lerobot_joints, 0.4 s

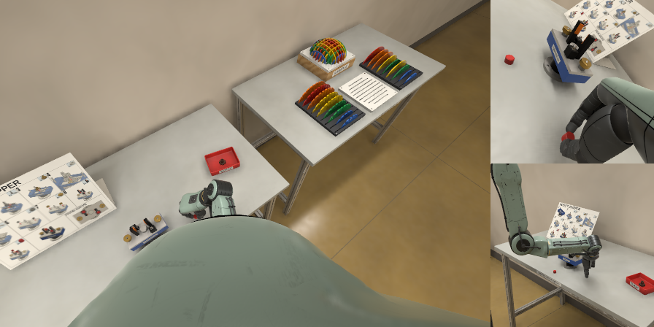R joints -4 -1 88 36 -76 -77, 460 147 43, 0 0 -100, 26 97 0, 2, tips 19 42 148, 22 73 150, 8 52 77, -13 50 69. Torso joints 842. Base. Camera 99 -10 988, 53 -8 -85, -15 -99 0
{"j1.pos": -3.7, "j2.pos": -1.0, "j3.pos": 87.9, "j4.pos": 35.8, "j5.pos": -76.5, "j6.pos": -76.7, "grip.pos": 1, "thumb_x.pos": 19.3, "thumb_y.pos": 41.6, "thumb_z.pos": 148.2, "index_x.pos": 21.9, "index_y.pos": 72.5, "index_z.pos": 149.8, "middle_x.pos": 8.1, "middle_y.pos": 52.1, "middle_z.pos": 77.4, "ring_x.pos": -13.3, "ring_y.pos": 49.9, "ring_z.pos": 68.6, "t1.pos": 842.0, "forward.pos": 0.0, "left.pos": 0.0, "turn_left.pos": 0.0}

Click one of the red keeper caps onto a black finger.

{"j1.pos": -5.3, "j2.pos": 2.0, "j3.pos": 99.1, "j4.pos": 36.7, "j5.pos": -94.1, "j6.pos": -76.7, "grip.pos": 0, "thumb_x.pos": 21.4, "thumb_y.pos": 55.3, "thumb_z.pos": 144.2, "index_x.pos": 23.7, "index_y.pos": 59.3, "index_z.pos": 145.6, "middle_x.pos": 8.1, "middle_y.pos": 53.0, "middle_z.pos": 76.0, "ring_x.pos": -13.3, "ring_y.pos": 50.7, "ring_z.pos": 67.5, "t1.pos": 842.0, "forward.pos": 0.0, "left.pos": 0.0, "turn_left.pos": 0.0}
